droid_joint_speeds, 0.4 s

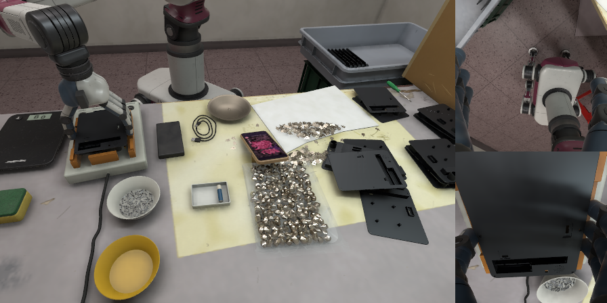R joints 129 126 74 122 81 97 124, 278 -580 78, 0 1 -100, 60 80 1, 112, tips 0 -67 145, 23 62 147, 0 63 147, -23 62 147. L joints 149 47 75 110 121 96 -29, 500 209 323, 0 0 -100, 0 -100 0, 126, tips 0 76 145, 23 -74 147, 0 -74 147, -23 -74 147. Torso joints 120. Camera 787 -799 489, -38 59 -72, 82 57 4

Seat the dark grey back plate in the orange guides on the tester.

[0.01, 0.01, -0.02, -0.01, 0.00, -0.02, -0.01, 0.14, 0.000, 0.000, 0.000, 0.000, 0.000, 0.000, 0.000, 0.000, 0.000, 0.000, 0.000, 0.000, 0.00, 0.00, 0.00, 0.00, 0.00, 0.00, 0.00, 0.00, 0.000, 0.000, 0.000, 0.000, 0.000, 0.000, 0.000, 0.000, 0.000, 0.000, 0.000, 0.000, 0.000]
